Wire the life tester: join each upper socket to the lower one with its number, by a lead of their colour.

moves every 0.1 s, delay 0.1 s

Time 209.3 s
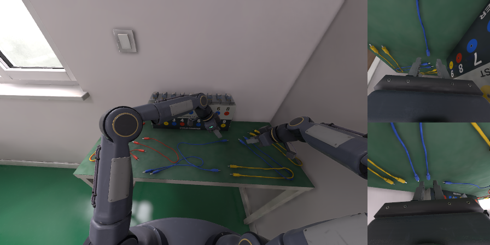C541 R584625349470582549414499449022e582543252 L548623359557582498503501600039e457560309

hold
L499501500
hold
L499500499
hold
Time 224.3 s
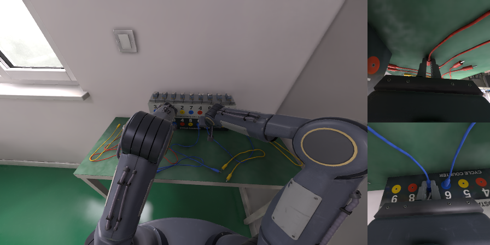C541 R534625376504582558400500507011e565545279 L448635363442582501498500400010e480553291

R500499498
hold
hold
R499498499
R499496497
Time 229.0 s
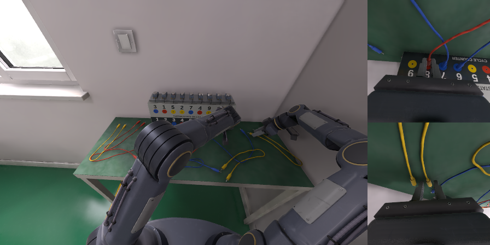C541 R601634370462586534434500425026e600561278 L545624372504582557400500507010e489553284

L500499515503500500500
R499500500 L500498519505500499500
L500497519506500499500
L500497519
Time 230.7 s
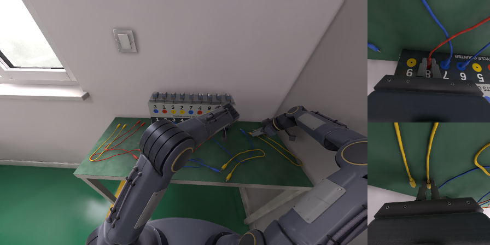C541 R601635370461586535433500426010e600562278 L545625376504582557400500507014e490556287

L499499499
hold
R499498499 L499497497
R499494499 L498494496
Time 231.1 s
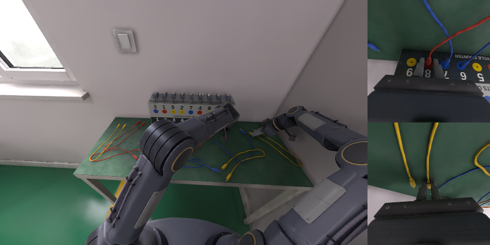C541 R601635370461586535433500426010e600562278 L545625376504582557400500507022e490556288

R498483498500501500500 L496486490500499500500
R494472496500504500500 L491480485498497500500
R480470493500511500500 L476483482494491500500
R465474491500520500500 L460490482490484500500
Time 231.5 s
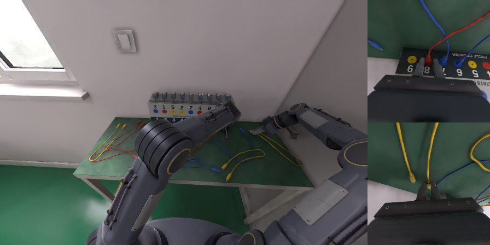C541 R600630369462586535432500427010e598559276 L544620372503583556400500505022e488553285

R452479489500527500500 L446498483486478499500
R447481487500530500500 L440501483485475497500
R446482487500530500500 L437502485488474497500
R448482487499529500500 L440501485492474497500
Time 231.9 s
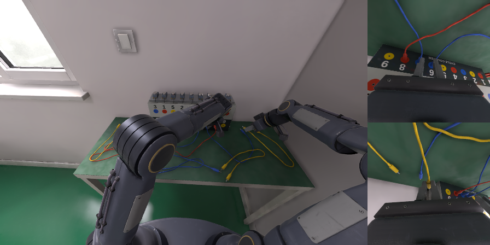C541 R583621365476586546411500454010e587547264 L525618366491591540403501478022e480549283

R452484488499527501500 L442501486495472498500
R454485489500527501500 L437501486498469500500
R463492497500522501500 L434500486501467502500
R475501509500515500500 L434500485504466505500
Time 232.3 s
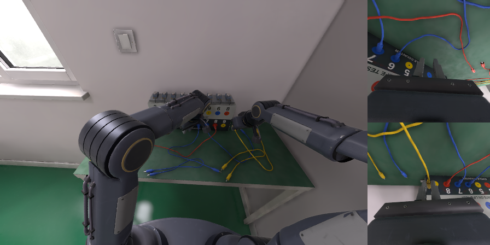C541 R563614361495586551400500491010e579542256 L500619360481594527419500441022e471544280

R488507514500508500500 L436500486506466509500
R496505510 L439499487507467512500
R499501504500501501500 L444499487506469513500
R500500501 L450501488504473513500
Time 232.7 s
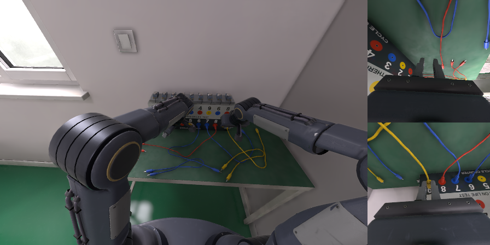C541 R557616365503586551400500506010e576542262 L474619355460590520456500410022e468542275

L460508492503480510500
L471516495502488506500
L483517498501495503500
L492511499
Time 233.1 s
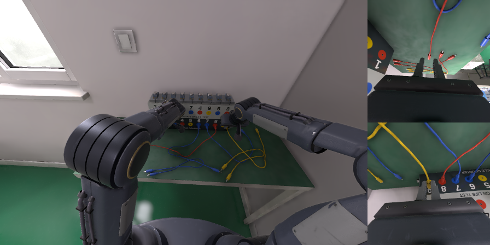C541 R557616365502586551400499506010e576543263 L457623352444582510484500401022e472543276

L498504500
L499501500
hold
L500500499
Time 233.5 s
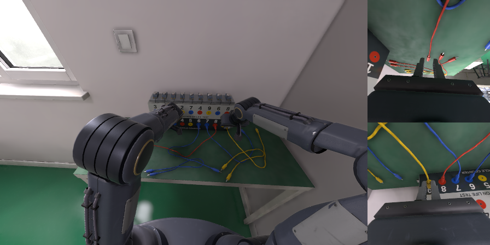C541 R557616365502586551400499506010e576543263 L455626352443582509485500401022e473544278

hold
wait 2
R499502500 L495501500
R499507502 L490503500500502499500
R500514505500501499500 L481507501499503499500
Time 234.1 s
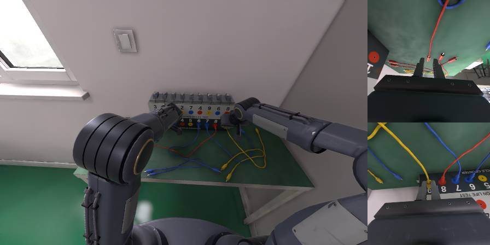C541 R557616366502586551400499506010e576543263 L454626352443582509485500401022e473544278

R500520508 L475512501499504500500
R500519510 L476517502500503500500
R500514512501500499500 L482519502
R501506513 L489515501
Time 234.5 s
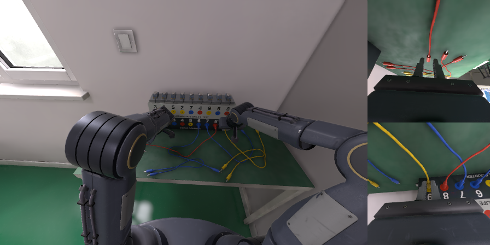C541 R557624369503586551400500507010e575544269 L445632353444582511480499402022e469543279

R500502514502500500500 L493509500500500500478
R501498516504500500500
R501498518505500500500e501505511
R501497520506500500500
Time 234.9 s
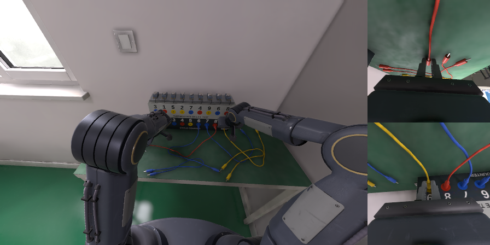C541 R557625374504585552400501507010e575545274 L443635353444582511480500402011e469544282

R501499517
R500499512504500500500
R500499507502500500500 L500501502
R500499503500500500500
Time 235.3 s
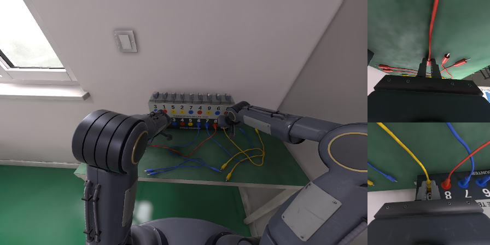C541 R558625376504585553400501506010e575546276 L443635354444582511480500402010e469544282

R499499500499500500500
R499499499
hold
hold
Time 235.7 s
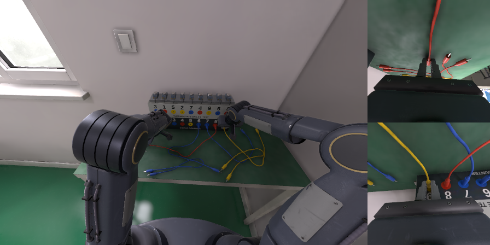C541 R558625375504586552400501507010e575546275 L443635353444582511480499402010e469544282

L499498500
R499499500500500501512 L500494499
L502485499501501500500
L508476499501502501500
R499498498 L520472501501507503500
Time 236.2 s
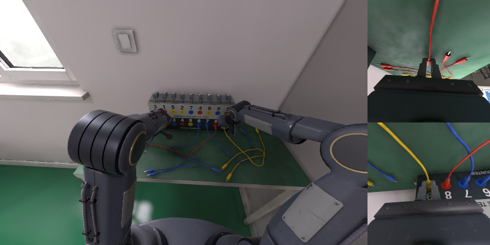C541 R558625375503586551400500507011e575546274 L443633353444582511480500402010e468543280

R500495495 L534473502501513506500
R500488491 L547476503502518508500
R500481485 L556477504503521509500
R505477474502499499500 L559478505504522508500
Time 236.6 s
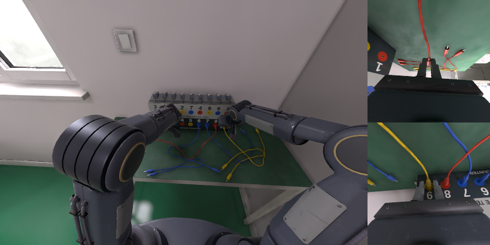C541 R558623373503586552400500506022e576545272 L456622354441578522464500407010e471542273

R510475463504497499500 L562478505505523507500
R516476454505495500500 L563478505504524505500
R520477449506494500500 L564478505503524503500
R524477446505493500500 L564479505502524501500
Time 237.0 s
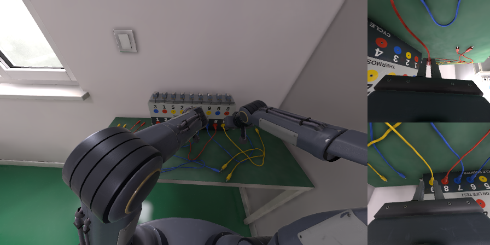C541 R561614360502583556400500503022e578542255 L481613356444570545437500423010e478542267

R524477446504493500500 L563480504501524500500
R527476445502493501500 L566479504499525499500
R527476446500493500500 L565480503498524498500
R528475449498492500500 L564481503496523498500
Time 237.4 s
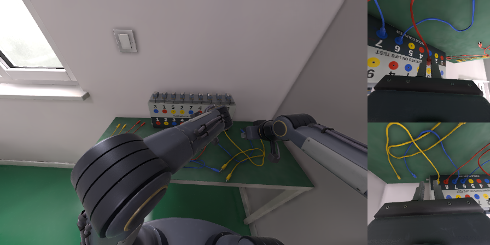C541 R571604338496579561400500493022e578543226 L508605358462569562414499449010e481543265

R530473449496492500500 L565481502495523498500
R530474454494492499500 L564481501493523497500
R527476460492492499500 L561482501491523497500
R522481469492494499500 L555484503491521498500
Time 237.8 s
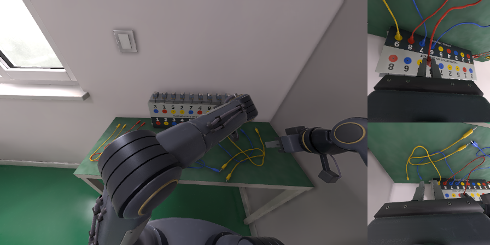C541 R583594318490582557402500482022e577550207 L535597359485574565402499479010e484546270

R518485476494495499500 L549488505492518499500
R511491486496497499500 L533498511495512499500
R505495493 L518505517497507499500
R501498497 L506507515
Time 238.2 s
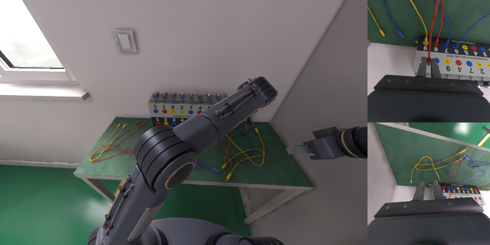C541 R591588308487586549403499475022e577551205 L555593361502581558400500504010e491553280

L501504508
L499500502
hold
hold
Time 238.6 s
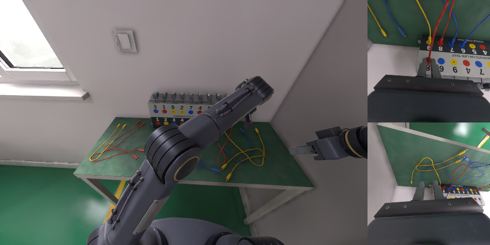C541 R591588307487586549403499475022e577551205 L557595366504582557400500506010e493556284

L499500499
hold
hold
hold
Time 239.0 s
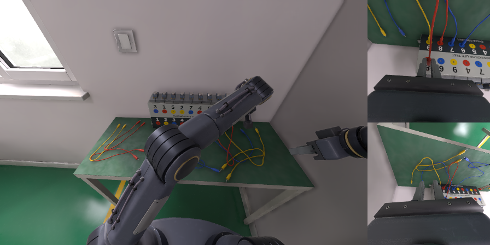C541 R591588307487586549403499475022e577551205 L557595366504582557400500506010e493556284

hold
hold
L499502501
L499506503
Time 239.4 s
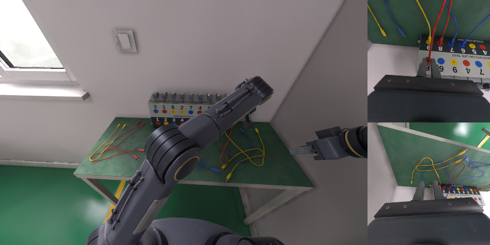C541 R591588307487586549403499475022e577551205 L557595366504582557400500506010e493556284

L499513506
L500518508
L500517511
L500510512500501500500
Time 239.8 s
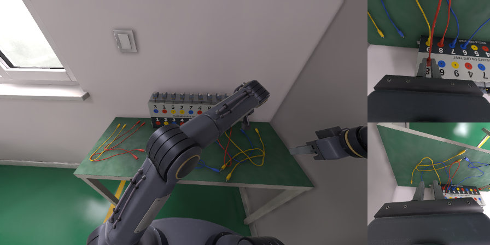C541 R591588307487586549403499475022e577551205 L557600368504582557400500506010e494557285

L500504513501501500500
L500501514502500500500
L500499515504500500500
L500498518505500500500
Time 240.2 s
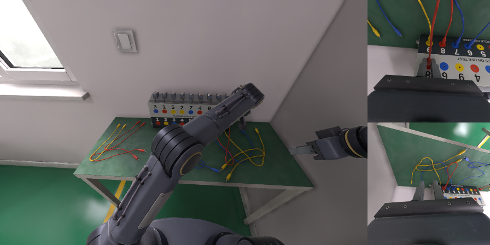C541 R591588307487586549403499475022e577551205 L557603373504582558400500507010e496560289

R499499500 L500498518505500499500
L500498516
L500498512503500499500
L499499507501501499500
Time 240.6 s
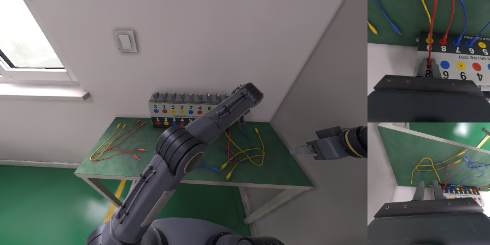C541 R592587307487586549403499475022e578551206 L558603376503581559400499506010e497563291

L499499503500501499500
L499499500499500499500
L499500500
hold
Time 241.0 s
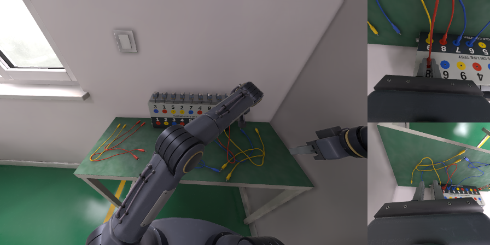C541 R592588307487586549403499475022e577551205 L557603375503582558400499507010e497562291

hold
L499500500500500500511
hold
hold
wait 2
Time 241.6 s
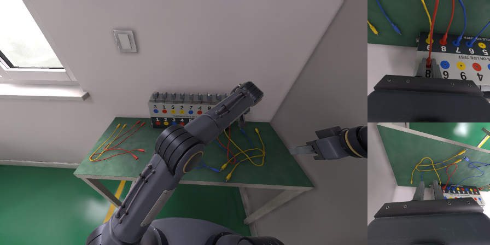C541 R591588307487586549403499475022e577551205 L557603375503582557400499506020e496562290

hold
L499498499
R497499501499499499500 L499496498
R494499503498496499500 L498494495
R486500509496491499500 L496486489500502500500
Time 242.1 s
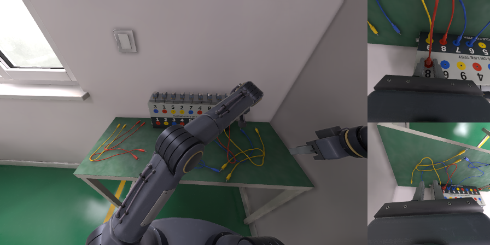C541 R591588307487587548403499475022e577551205 L557603375503582557400499506021e496562291

R478500514494486498500 L492480484500504500500
R468500522492479496500 L478484484500510500500
R462500526491474495500 L464496486500517500500
R458501529491469494500 L450505486500524499500
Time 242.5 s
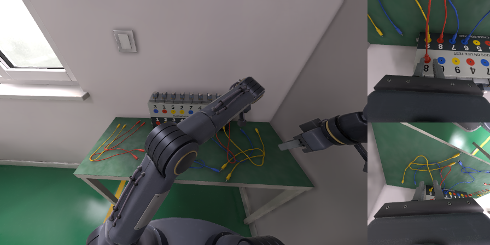C541 R583588313481591538410499457022e580547215 L554597370507582557401499513021e490555286

R457503527493466494500 L444509484499528499500
R459506523496463495500 L439511482499530500500
R464509517498462497500 L439512482500530501500
R469511510500461499500 L438512481500530501500
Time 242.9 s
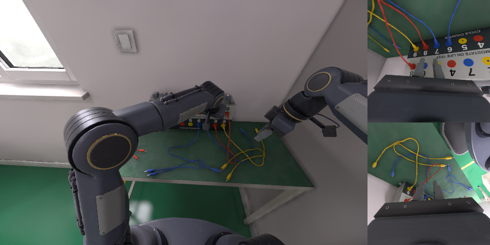C541 R567590324476595518439499421022e580542236 L533600365528582550412500548021e460542281

R472513505501462502500 L438512482499531500500
R476514499501462505500 L438512482499531500500
R480516494501463507500 L437512482499531500500
R484518488500463509500 L437512481500531501500
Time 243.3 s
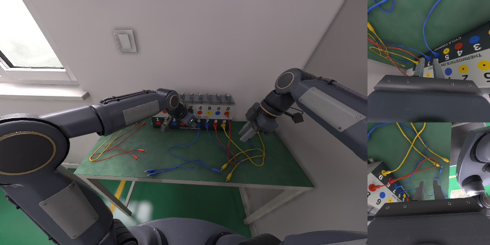C541 R556595327468595502489499401022e578541248 L508605358546582535440500580021e434542276

R487518484498464511500 L438511481500531500500
R490519481496464512500 L437511481499531500500
R492520479495465512500 L436511482499532500500
R493523482495469510500 L436512481499532501500
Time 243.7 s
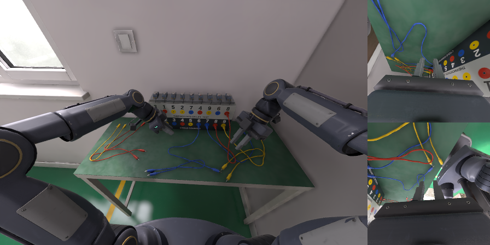C541 R550603322459589481540498408022e577541255 L482610351556582513479500598021e423543271

R493527487495474508500 L435512481499531501500
R494531495496484505500 L434512481499531501500
R495531503 L435512482499531500500
R497523505 L438513483499529500500e493510520
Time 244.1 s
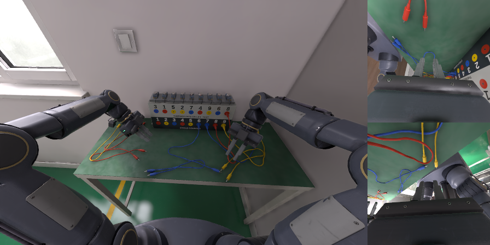C541 R547613317460582460570499429022e577543265 L456614343556582488521499598021e419546275

R498512503 L446514484499525501500
L465518486499518501500
R500501499 L483522488499511501500
L496519492
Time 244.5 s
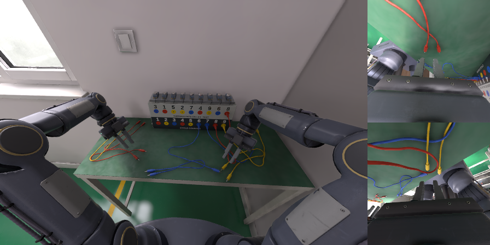C541 R546620318460582459571499429022e576544269 L435620337549582470553500585021e416549281

L501511496500502501500
hold
hold
hold
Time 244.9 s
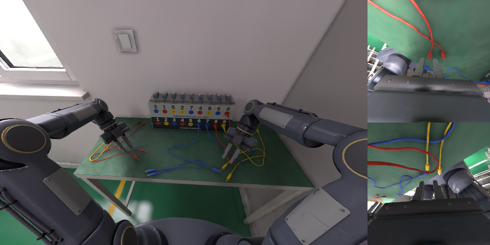C541 R546620318460582459570499429022e576544269 L434626335547582467557500582021e416550282

hold
L500500499
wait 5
R501500499 L502499499
hold
hold
hold
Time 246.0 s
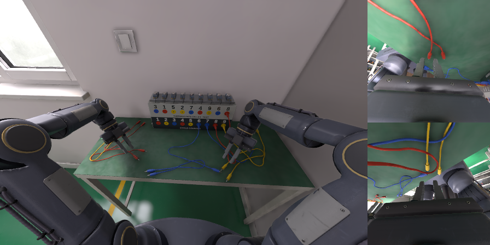C541 R546620318460582459570499429022e576544269 L435626335547582467557500582021e416550282

R500504499500502500500 L502502499500501500500
R499509498500504500500 L505504498501502500500
R499519498501506501500 L509511496501503500500
R499526499501507501500 L512516493500504500500
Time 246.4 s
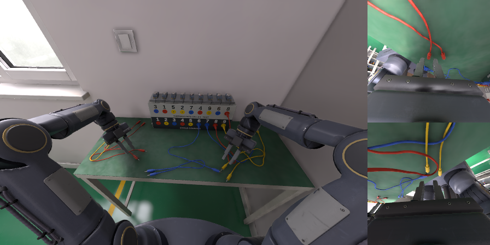C541 R546623318458582461568499427022e577544269 L436627335547582467558500581021e416550282

R501528501 L512518492
R503525502500502500500 L510516493
R504517501 L506511494501500500500
R503510501 L504506496
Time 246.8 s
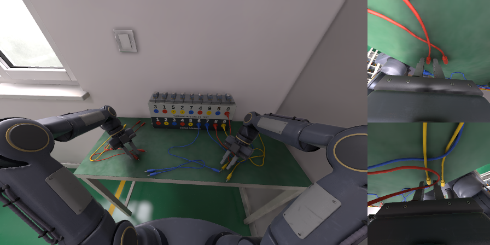C541 R546634319455582463564500423022e577546272 L440634332545582465561500579021e416551283

hold
hold
R500500500501500500478 L501501499500500500478
hold
hold
